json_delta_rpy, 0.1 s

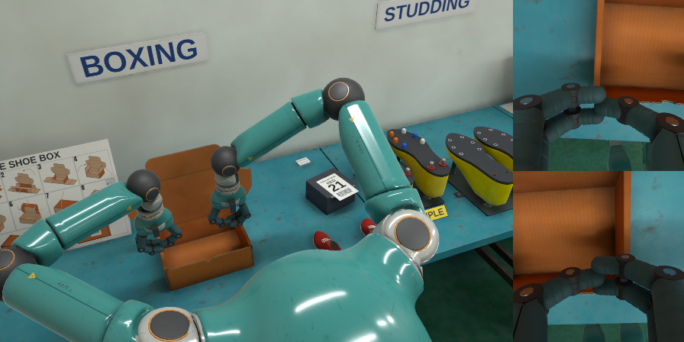R 484 -29 129, 16 -1 -99, -13 -99 -1, 0, tips 0 -3 128, 12 2 130, -12 1 129. L 478 164 143, 17 -2 -98, -12 -99 0, 0, tips 0 5 128, 12 -2 129, -12 -2 128. Base. Camera -354 249 949, 74 -32 -59, -44 -90 -6

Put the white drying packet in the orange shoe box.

{"right": {"position": {"x": -9.8, "y": -7.9, "z": 4.6}, "rotation": {"roll": 0.0, "pitch": -0.3, "yaw": 0.0}, "thumb": {"thumb_x": 0.0, "thumb_y": -2.3, "thumb_z": 1.5}, "index": {"index_x": 0.0, "index_y": 2.1, "index_z": 1.2}, "middle": {"middle_x": 0.0, "middle_y": 1.5, "middle_z": 0.5}}}
